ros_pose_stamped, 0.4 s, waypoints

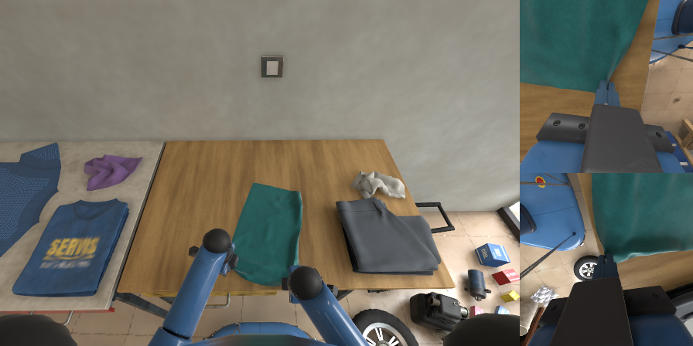R 287 -109 842, 21 0 -98, 98 -1 21, 3. L 351 116 813, 0 0 -100, -96 27 0, 3. Base. Head 0 52. Camera 105 0 1652, 62 0 -78, 0 -100 0
right_pose: {position: {x: 0.2867, y: -0.1088, z: 0.8425}, orientation: {x: 0.706, y: 0.701, z: 0.072, w: 0.074}}
right_gripper: {position: 0.0030}
left_pose: {position: {x: 0.3509, y: 0.1158, z: 0.8135}, orientation: {x: -0.605, y: 0.796, z: -0.001, w: 0.002}}
left_gripper: {position: 0.0027}
base: {forward: 0.0000, left: 0.0000, turn_left: 0.000}
head: {pan: -0.001, tilt: 0.902}

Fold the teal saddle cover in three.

right_pose: {position: {x: 0.3054, y: -0.1102, z: 0.8533}, orientation: {x: 0.708, y: 0.695, z: 0.093, w: 0.077}}
right_gripper: {position: 0.0063}
left_pose: {position: {x: 0.3579, y: 0.1168, z: 0.8319}, orientation: {x: -0.618, y: 0.785, z: -0.027, w: 0.008}}
left_gripper: {position: 0.0048}
base: {forward: -0.0001, left: 0.0000, turn_left: 0.000}
head: {pan: -0.003, tilt: 0.903}
